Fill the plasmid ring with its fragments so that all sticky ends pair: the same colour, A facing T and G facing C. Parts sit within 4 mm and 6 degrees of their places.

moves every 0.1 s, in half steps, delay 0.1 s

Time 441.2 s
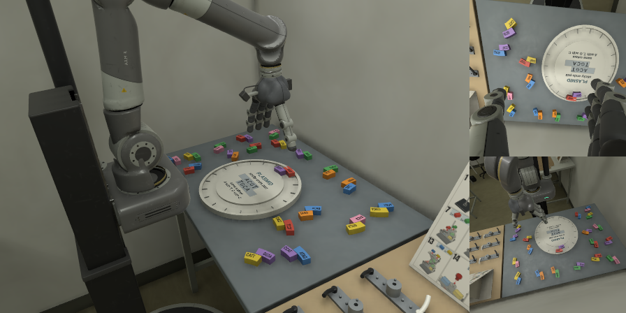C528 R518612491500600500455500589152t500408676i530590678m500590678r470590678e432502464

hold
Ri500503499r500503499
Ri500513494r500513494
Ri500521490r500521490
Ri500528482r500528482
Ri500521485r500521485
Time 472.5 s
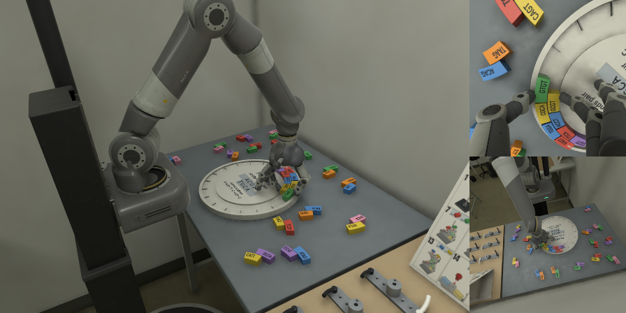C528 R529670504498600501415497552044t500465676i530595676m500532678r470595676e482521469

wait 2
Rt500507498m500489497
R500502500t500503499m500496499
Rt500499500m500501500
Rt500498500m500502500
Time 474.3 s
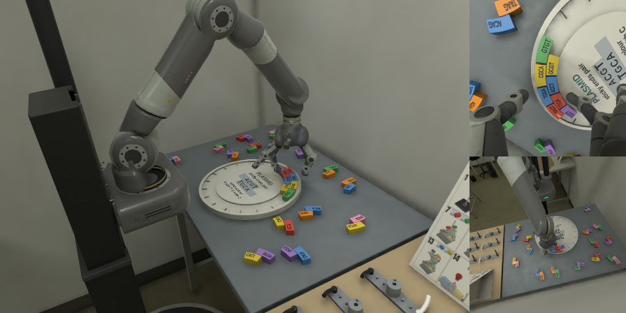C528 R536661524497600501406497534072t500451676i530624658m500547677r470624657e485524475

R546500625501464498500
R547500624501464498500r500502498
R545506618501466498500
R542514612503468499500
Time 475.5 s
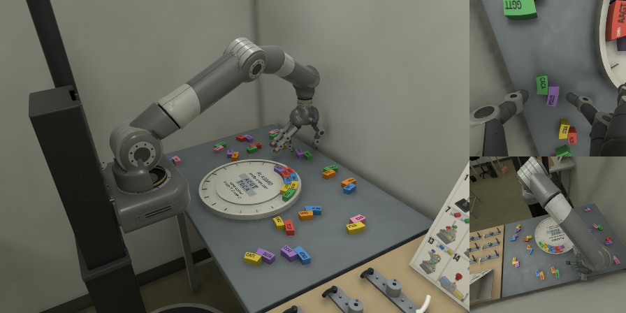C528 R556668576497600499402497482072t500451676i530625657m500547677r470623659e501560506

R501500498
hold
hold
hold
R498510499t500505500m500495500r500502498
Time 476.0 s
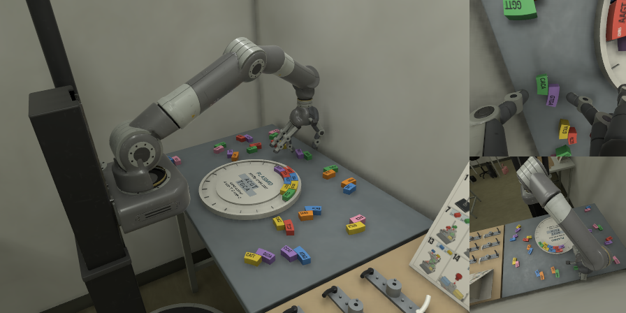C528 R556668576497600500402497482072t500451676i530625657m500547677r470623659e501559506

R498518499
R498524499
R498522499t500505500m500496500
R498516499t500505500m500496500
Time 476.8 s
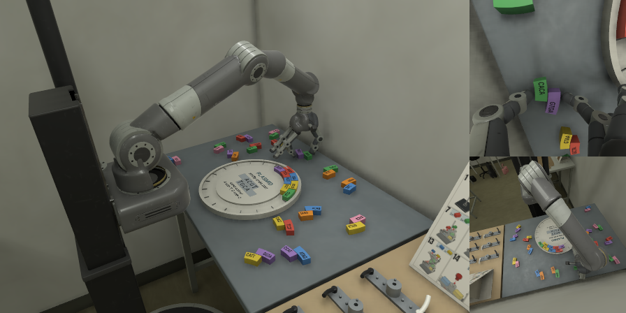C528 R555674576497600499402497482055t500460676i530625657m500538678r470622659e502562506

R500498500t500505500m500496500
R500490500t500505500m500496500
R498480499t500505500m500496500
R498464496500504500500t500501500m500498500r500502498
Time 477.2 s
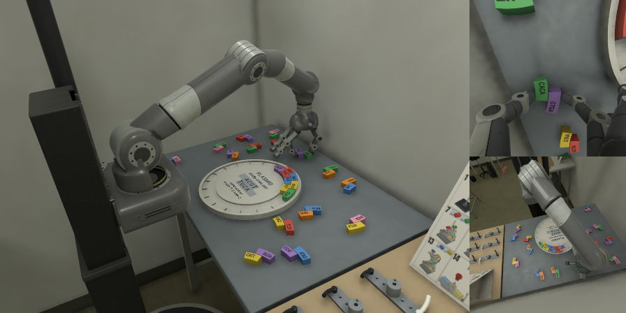C528 R555672576497600500402497482047t500465676i530625657m500535678r470622659e502562506

R497454494500510500500t500504499i500496503m500492499r500500499
R494452483500526500500t500508498i500493506m500486497r500496503
R487462470500542500500t500509497i500493506m500485496r500493506
R484474459500560500500t500511497i500492506m500484496r500493505
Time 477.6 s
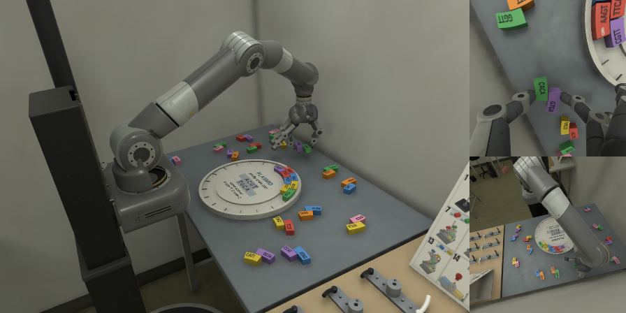C528 R554664574498600500400498492045t500465676i530622659m500533678r470618662e500555504

R478488450499574502500i500492506r500495504
R476496445499580502500i500492506r500496503
R475498442500582500500i500492505r500494504
R475498442500584500500i500492505r500496502
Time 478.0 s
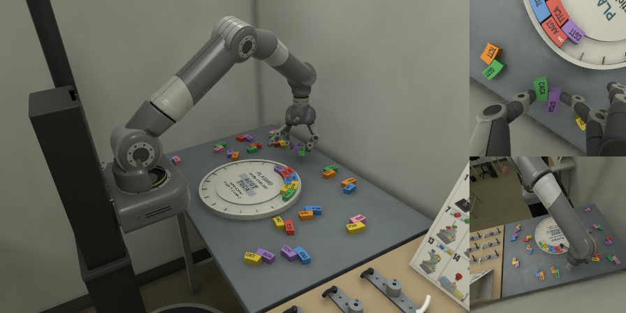C528 R549661562498600501414498551044t500466676i530612667m500533678r470611668e495544498

R477498443499584502500i500492505r500498501
R477500443499584502500i500492505r500498501
R476500445500584500500i500492504r500495503
R474498444500582500500
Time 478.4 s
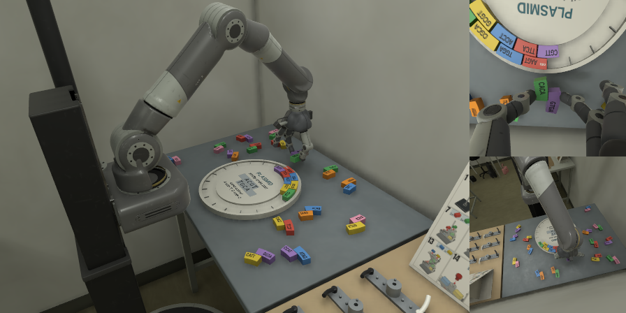C528 R544661550499600502462497592044t500466676i530602673m500533678r470607671e488534494

R474498444499582502500i500495502
R477500443499582502500i500496502r500497501
R477500443499582502500
R474498444499582502500
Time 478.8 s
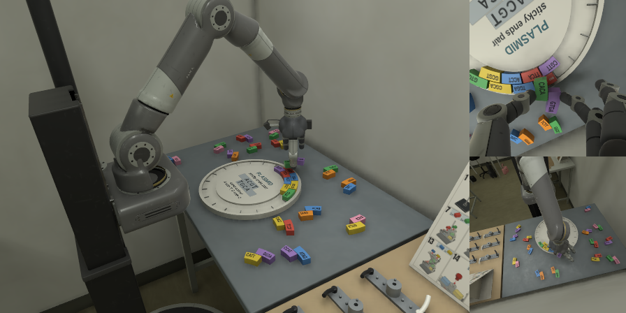C528 R539661537501600503524497597044t500466676i530596676m500533678r470601674e481526492

R474498444500584500500r500496502
R476500445498584499500
R477500443497582501500
R476500445499582502500
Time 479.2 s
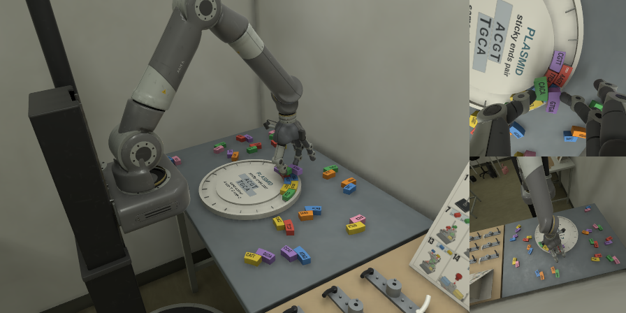C528 R534661525502600502578497563044t500466676i530594676m500533678r470598675e473521491

R476500445500584500500
R474498444500584500500
R476500445499582502500e471486506
R477500443497582501500
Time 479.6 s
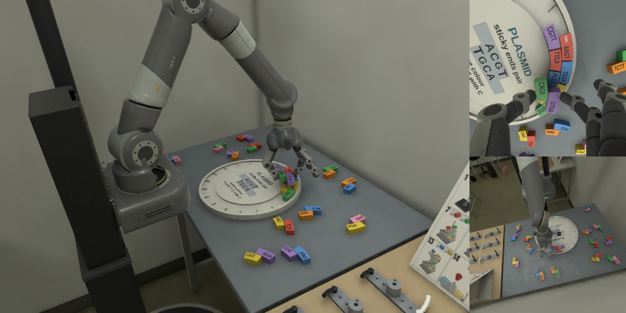C528 R528661513502600501600498504044t500466676i530594676m500533678r470597676e467517490

R476500445498582499500
R479502449500578500500
R481506452499570502500
R485510462497556501500
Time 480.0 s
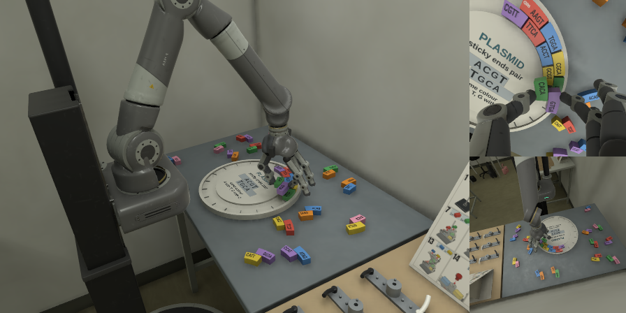C528 R523661501502600499584498445044t500466676i530594676m500533678r470597676e462514491

R486510471498542499500
R492510482500526500500
R496508491500514500500
R499506497
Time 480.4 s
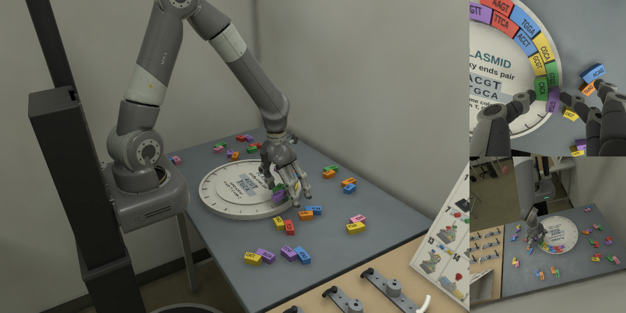C528 R521663495501600498565498424044t500466676i530594676m500533678r470597676e461515492

R498502499500502500500
hold
hold
hold
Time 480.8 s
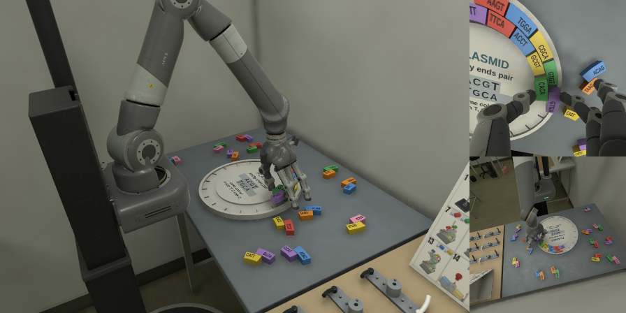C528 R521664495501600498563498423044t500466676i530594676m500533678r470597676e462515492

hold
R501502503496500502500
R500506504494502503500
R500514504495502501500
R499522502
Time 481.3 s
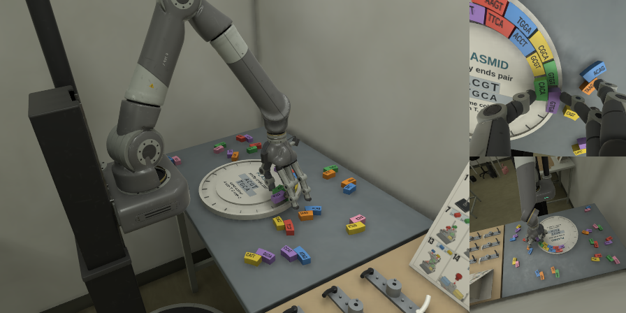C528 R521664495500600496563497422044t500466676i530594676m500533678r470597676e462516494

R498522499
R500518500
R500510500
R500504500
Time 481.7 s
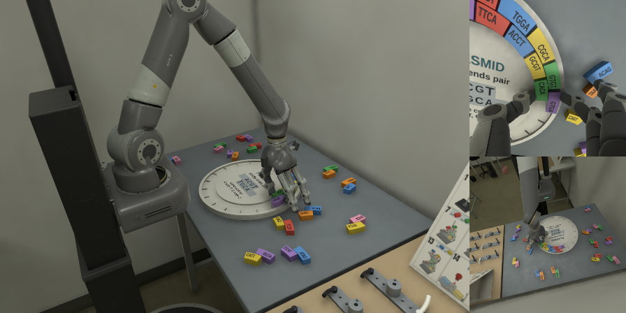C528 R521669495500600495563496422044t500466676i530594676m500533678r470597676e465518497

R500502500
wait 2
Rt500505499m500492498
R500504500t500499500m500499500
Rt500498500m500501500
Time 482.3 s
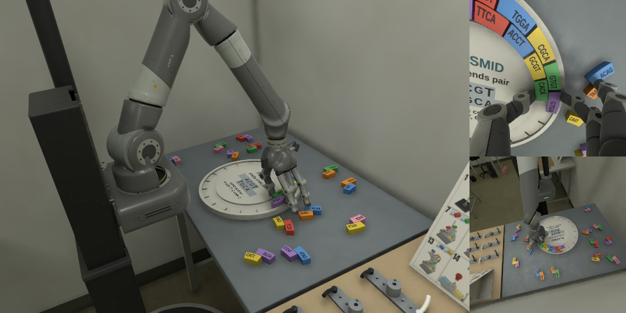C528 R521669496500600495563496422044t500466675i530594676m500533678r470597676e466518496

Rt500497500m500502500
R498502499t500496500m500503500
R498498499t500490501i500509496m500508500r500508496
R500492500t500484501i500517491m500511500r500516490
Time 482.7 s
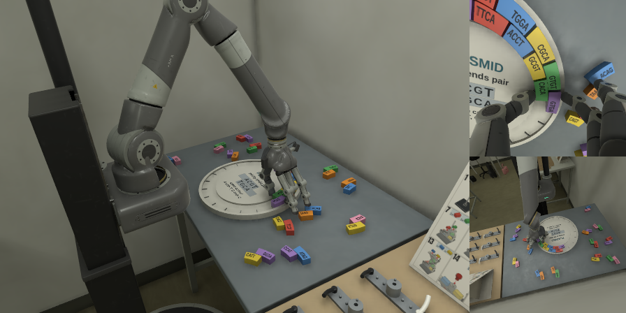C528 R521669495500600495563496422048t500465675i530594676m500536678r470597676e466518496

R499486502i500517490r500517490
R497478505500498500500t500492500i500516489r500516489
R495472513500496500500t500498500i500514489m500502500r500514490
R487470534500492500500i500512491r500510492
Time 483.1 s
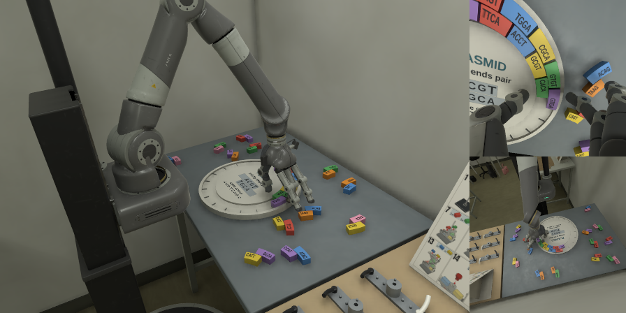C528 R520666496500600495563496423072t500451676i530612667m500546678r470614666e463517496

R475474560500486500500i500508494r500507494
R465482586500478500500i500504496
R457492604500474500500i500501499
R454498612502474501500i500501499
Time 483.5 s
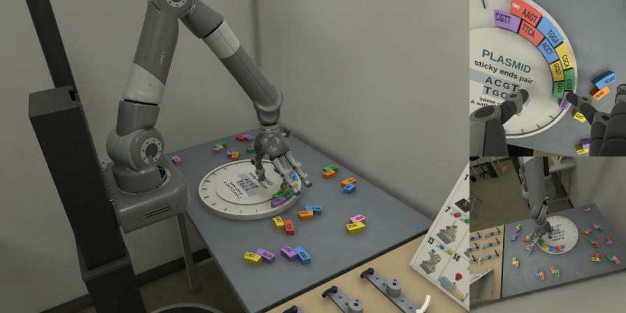C528 R515661508501600495571496430072t500451676i530624658m500546678r470624658e456514497

R452500616502472501500
R451500615503472499500
R450500616503472499500
R452500616502472501500
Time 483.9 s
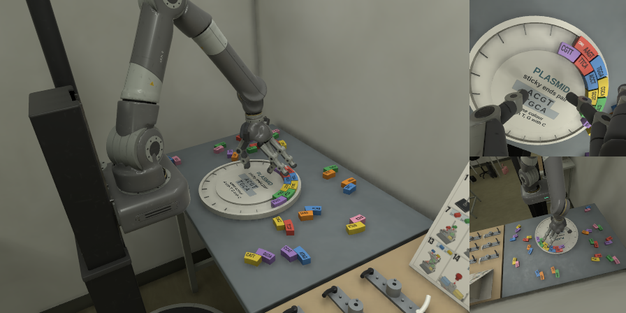C528 R505661533502600496584496446072t500451676i530625657m500546678r470624657e449515504

R452500616502472501500
R452500616503472502500
R453500614504472500500
R455506610503472499500
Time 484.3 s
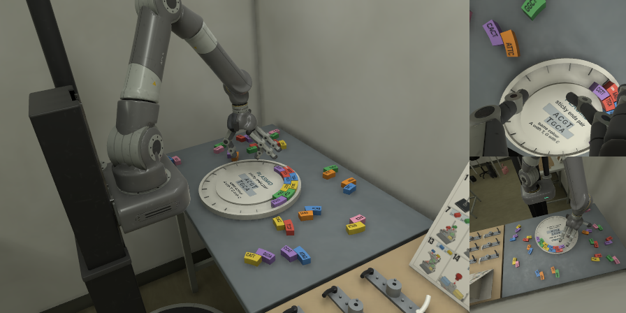C528 R494661559502600497594497466072t500451676i530625657m500546678r470624657e445519513

R458512602502474501500
R465520586502478501500
R474524566503484499500
R482524543503490499500
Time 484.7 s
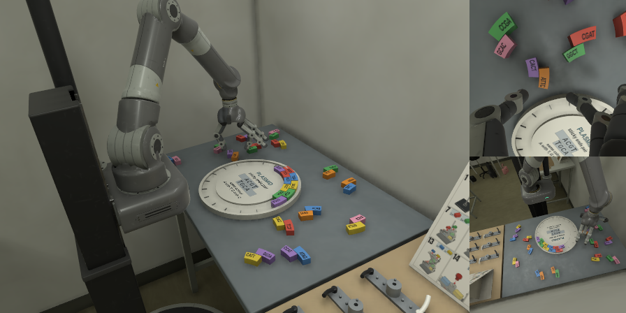C528 R485663582502600498599497485072t500451676i530625657m500546678r470624657e443526523

R488520525502494501500
R496510511
R501504503
R501500498503500499500
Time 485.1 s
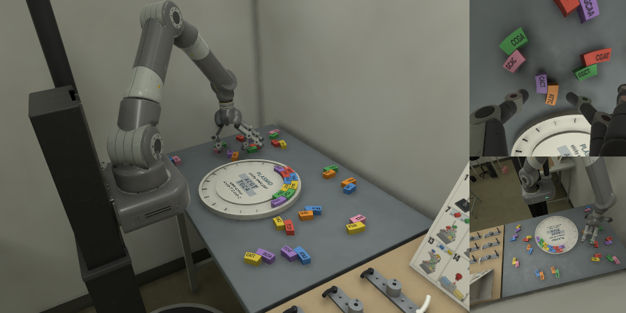C528 R482667588502600499600498490072t500451676i530625657m500546678r470624657e443531528

R501500498
hold
hold
R500510500t500505500m500495500
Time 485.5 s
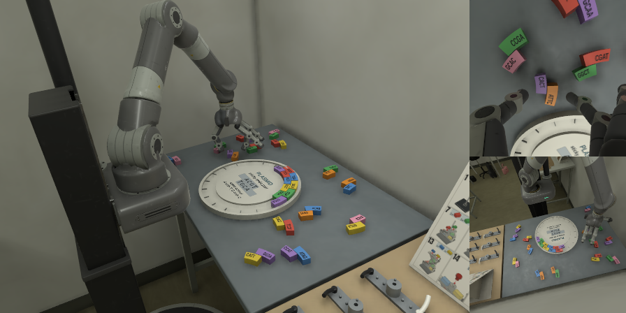C528 R482667588503600500600497490072t500451676i530625657m500546678r470624657e443530527

R500520500
R499526502t500505500m500495500
R499524502t500505500m500495500
R500518500t500505500m500495500
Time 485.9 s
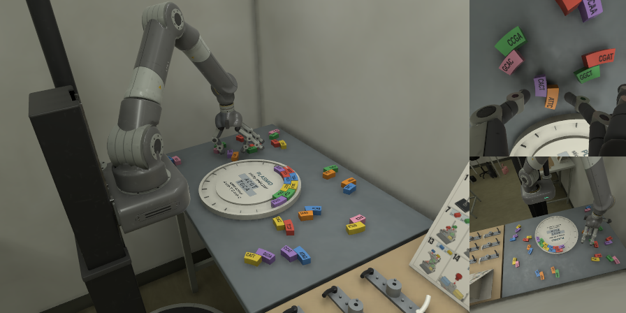C528 R482671589503600500599497490064t500455676i530625657m500542678r470624657e444532529

R500510500500498500500t500505500m500495500
Rt500506500m500495500
Rt500506500m500495500
Rt500506500m500495500
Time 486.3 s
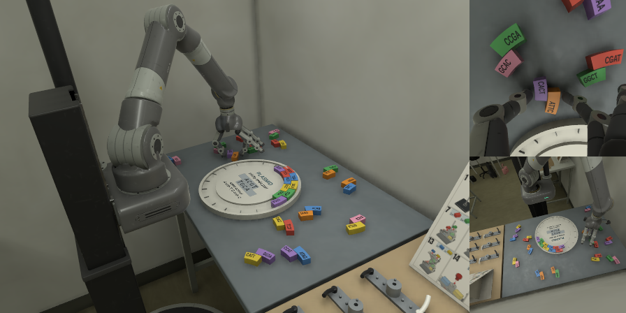C528 R482674589502600500600498491054t500460676i530625657m500537678r470624657e444534530

R501498498t500506500m500495500
R501490498t500506500m500495500
R501478498t500503499i500499501m500495499
R500464496500502500500t500506498i500494505m500489497r500495505
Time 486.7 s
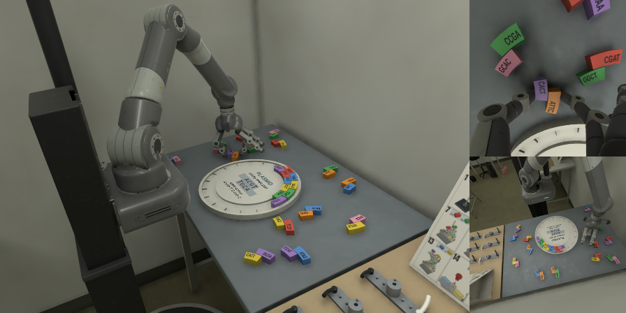C528 R482673589503600500600497491046t500465677i530625657m500534679r470624657e444533530

R502454488500506500500t500509497i500493506m500483495r500493506
R510454467500512500500i500493506r500493506
R517458443500518500500t500511497i500492506r500492506
R524472417499526502500i500492506m500484496r500492506
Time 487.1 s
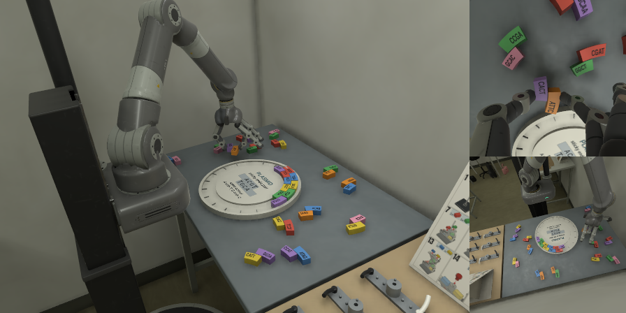C528 R483664585503600500599497486044t500465676i530619662m500532678r470619662e443527524

R528488399499532502500i500492506r500492506
R532498392500534500500i500492505r500492505
R531498389498536499500i500492505r500492505
R531498386497536501500i500493504r500493504
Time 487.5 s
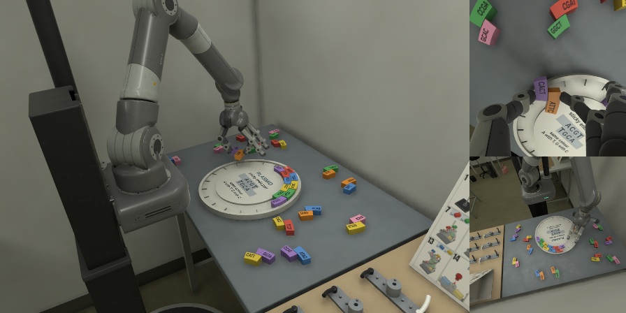C528 R489661564502600500593498464044t500466676i530610669m500532678r470610669e443519514

R531500389499536502500i500492504r500493504
R533500390500536500500
R531500389498536499500i500494503r500495503
R530500388498536499500i500494503r500496502
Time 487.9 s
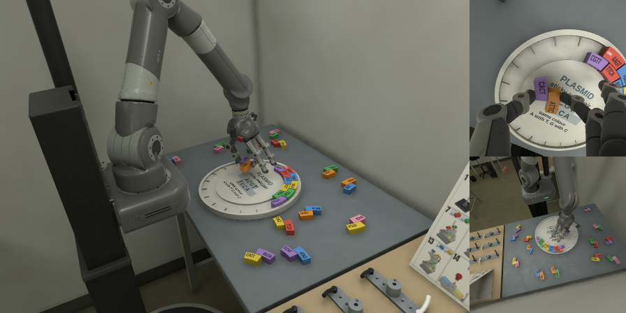C528 R496660540502600500580498440044t500466676i530600674m500532678r470602673e445514504

R531500389497536501500
R532500387497536501500
R531500389498534499500
R530502395498532499500t500510498r500499500
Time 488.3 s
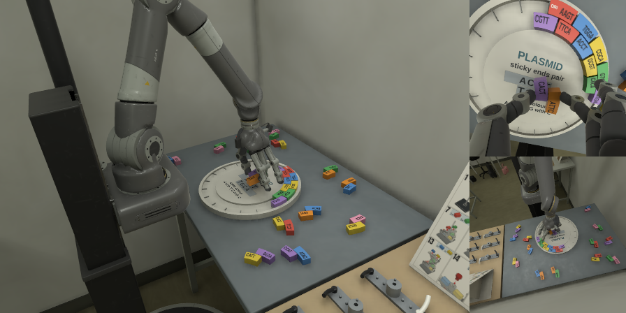C528 R503661515501600498560498420044t500466676i530595676m500532678r470598675e448511495

R527504405500530500500
R520510424500526500500
R517512443497518501500r500498501
R511510465497510501500
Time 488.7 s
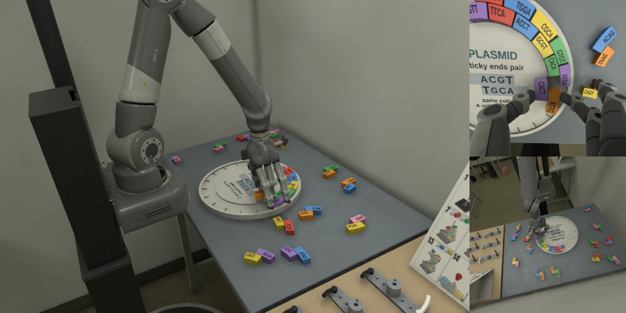C528 R508662494501600499540499408044t500466676i530595677m500532678r470596676e453511490

R506506481498506499500
R502504492
hold
hold
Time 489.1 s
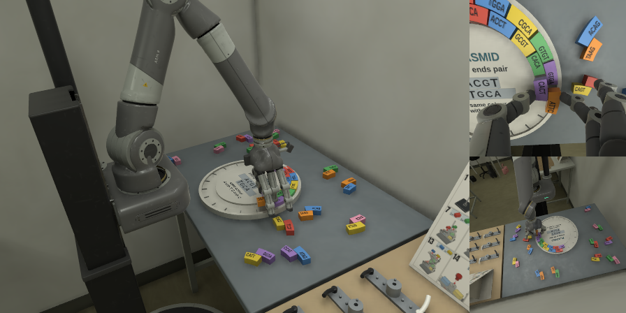C528 R510663489501600498535498406044t500466676i530595677m500532678r470595677e456511490

hold
hold
R497504501
R496508502
R498516503
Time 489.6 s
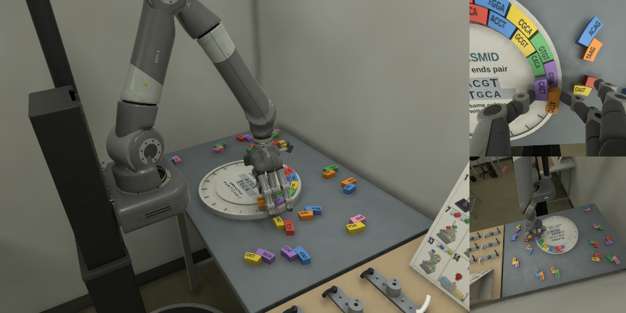C528 R510664489501600498535497407044t500466676i530595677m500532678r470595677e456512490

R499522502
R500522500
R500520500
R500512500
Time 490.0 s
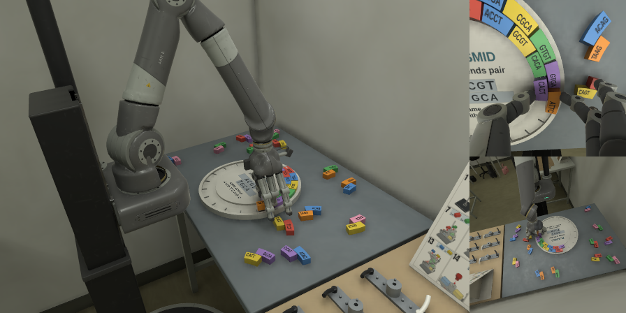C528 R510668489501600497535497407044t500466676i530595677m500532678r470595677e459514492

R500506500
hold
hold
hold
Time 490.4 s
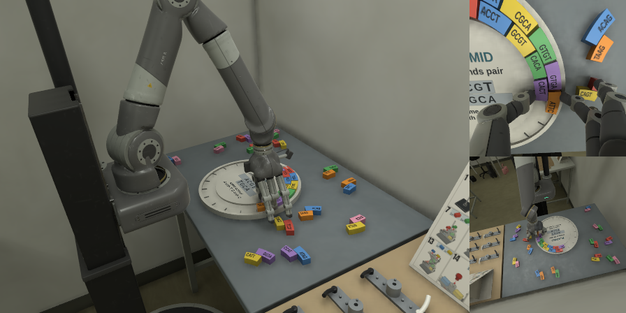C528 R510669489501600498535498407044t500466676i530595677m500532678r470595677e461514492

Rt500505499m500492498
R500504500t500499500m500499500
Rt500498500m500501500
Rt500497500m500502500
R500502500t500495500m500503499
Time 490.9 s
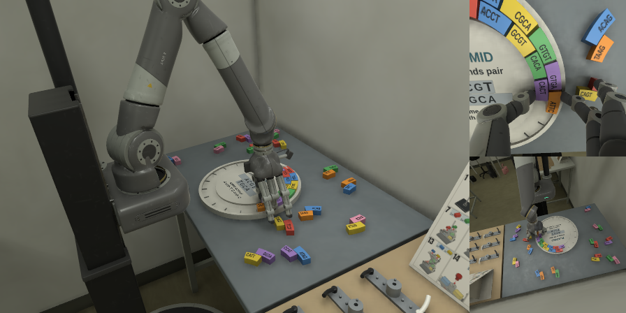C528 R510669489501600498535498407046t500465676i530595677m500535678r470595677e461514492

R500500500t500490500i500509496m500507499r500509496
R500494500t500483500i500517491m500512499r500517491
R499486502t500483500i500518489m500510500r500518489
R499476506500498500500t500491500i500515490m500506500r500515490
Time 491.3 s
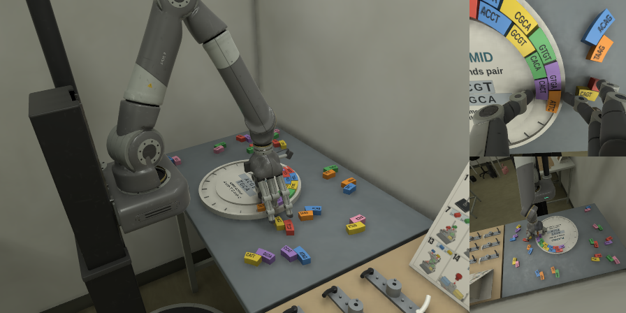C528 R510669489501600498535498407060t500458675i530602673m500541678r470602673e460514492

R497468514500496500500t500498500i500512491r500512491
R496468535500486500500t500502500i500512491r500512491
R495472562500476500500
R492484590500468500500
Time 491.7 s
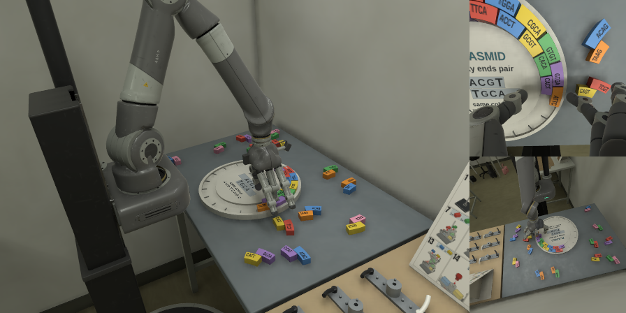C528 R509663493501600498540498409074t500449676i530619662m500547678r470619662e454511491

R489492611500460500500i500502498r500502498
R489498620500456500500
R488500622500454500500
R488500622500454500500
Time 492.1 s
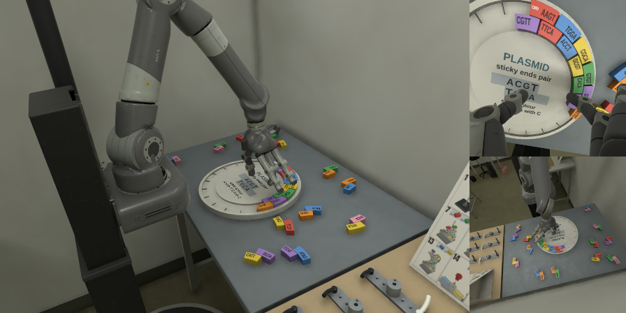C528 R507660516502600498565497424073t500450676i530624658m500547678r470624658e450512497

R488500622502454501500
R487500624502454501500
R490500623502456501500
R488500622502456501500
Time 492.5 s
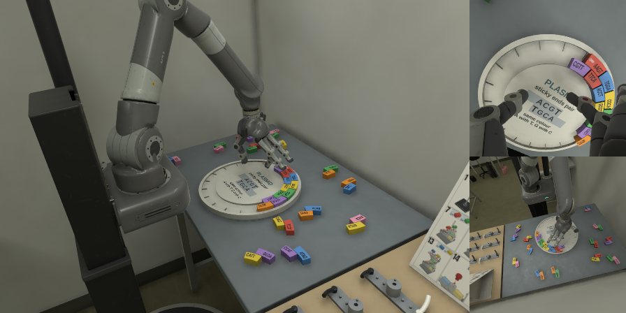C528 R504660543502600498587497451073t500450676i530624657m500547678r470624657e450517507

R488500622502454501500
R488500622503454499500
R490500623503454499500
R489500620503456499500
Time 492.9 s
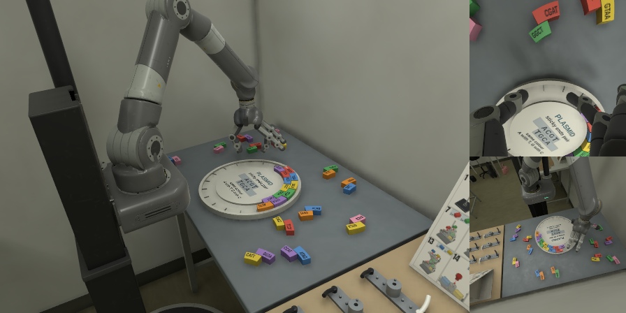C528 R502660570502600499599498484073t500450676i530624657m500547678r470624657e451524517

R489500620502456501500
R488500622500456500500
R490502623501456498500
R489506616503456499500
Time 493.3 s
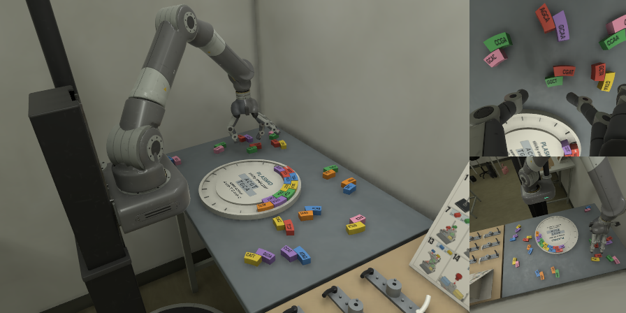C528 R499660598502600499598498519073t500450676i530624657m500547678r470624657e454536529

R491512608503460499500
R491520592503466499500
R493526572502474501500
R497524546502484501500
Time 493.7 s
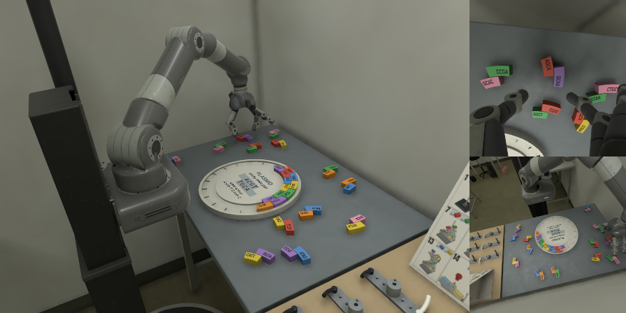C528 R497663621502600500588498548073t500450676i530624657m500547678r470624657e456552540

R499518525503490499500
R500510512
R500504504
hold
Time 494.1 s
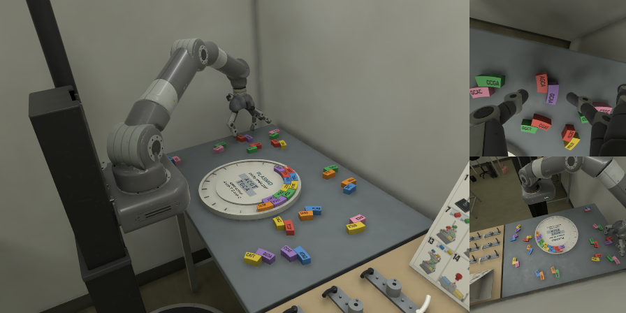C528 R496667628502600501583498556073t500450676i530624657m500547678r470624657e457561544

hold
hold
hold
R500510500500498500500t500504500m500496500
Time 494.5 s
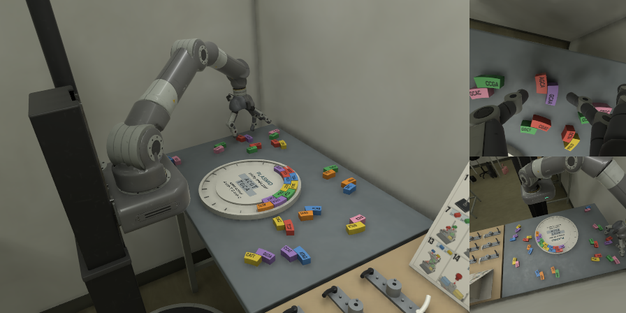C528 R496667629502600501583497555073t500450676i530624657m500547678r470624657e457561544

R500522500t500505500m500495500
R500526500
R500524500t500505500m500495500
R498518499t500505500m500495500
